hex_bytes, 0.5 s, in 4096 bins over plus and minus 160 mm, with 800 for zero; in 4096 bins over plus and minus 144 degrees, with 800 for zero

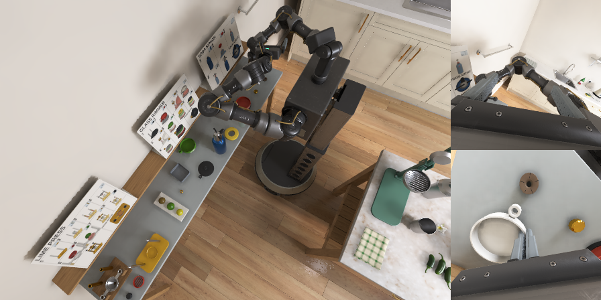R 110 1400 1182, -1 100 0, 30 0 -95, 3. L 177 859 935, 35 18 92, 93 -20 -31, 110. Base. Camera 2250, -6 92 38, 100 7 0

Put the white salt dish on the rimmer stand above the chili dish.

7DA8187807FD801675FFC800800800800800800000800800800
